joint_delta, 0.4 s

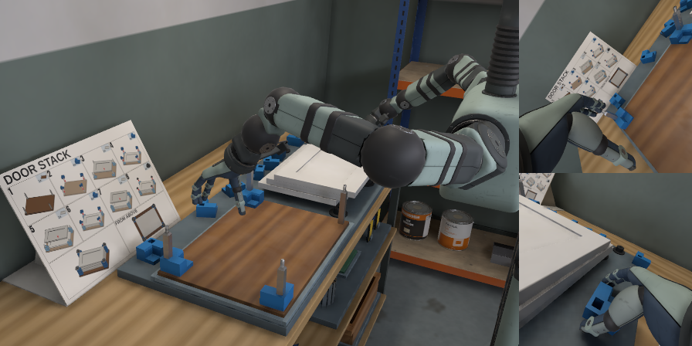R joints 114 71 20 72 -5 -39 -55, 485 -462 46, -5 50 -87, 100 10 0, 67, tips 13 0 105, 20 79 106, 5 79 105, -9 33 56. L joints 139 71 50 103 59 -1 -65, 512 378 219, 0 0 -100, -99 12 0, 81, tips 13 10 103, 18 -89 104, 3 -89 105, -11 -90 102. Torso joints 705. Base. Camera 29 1211 716, 40 -82 -41, -89 -45 3

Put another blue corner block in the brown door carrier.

R501500499501501500500489t500507500i500496500m500493500r500500501 B500500500
